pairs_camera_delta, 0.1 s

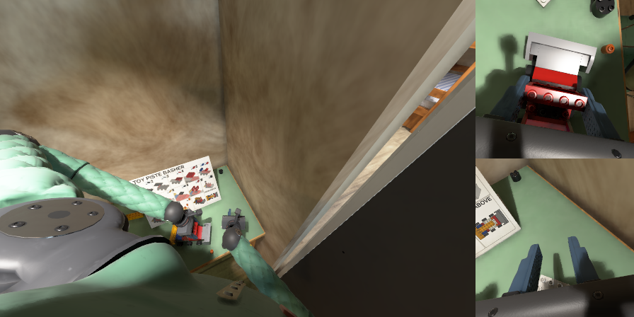R -20 289 864, 0 -22 98, 100 3 0, 35. L -212 363 806, 29 66 69, 5 71 -70, 63. Base. Head 25 45. Camera 915, 0 -70 -71

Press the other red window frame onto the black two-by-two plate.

R: position x=+0 y=+0 z=+0 | L: position x=+0 y=-1 z=-2 rotation rx=+0.0 ry=+0.1 rz=-0.1 grip=-10 | base forward=+0 left=+0 turn_left=+0.0 | head pan=-0.1 tilt=+0.0
